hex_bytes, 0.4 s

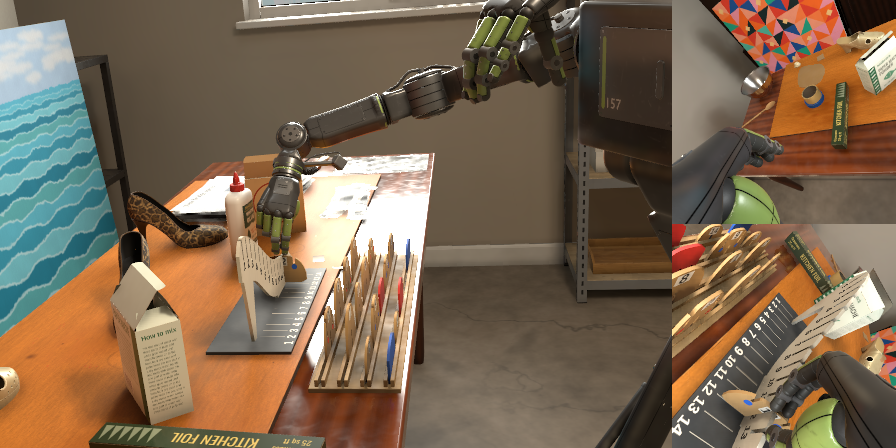R -152 528 1505, -20 98 1, -13 -2 -99, 12, tips 15 33 125, 23 59 125, 6 61 125, -10 40 66, -22 39 59. L 194 141 901, 0 100 0, 92 0 38, 96, tips 15 12 123, 21 -106 124, 4 -106 125, -13 -107 122, -28 -104 102. Base. Camera 625, -3 31 95, 100 8 0

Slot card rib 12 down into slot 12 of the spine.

8C79D66A785880F925DB58008008008008008008008008008008008008008008008127F6801800800800000800800800800800800800800800800800800800800800800800800
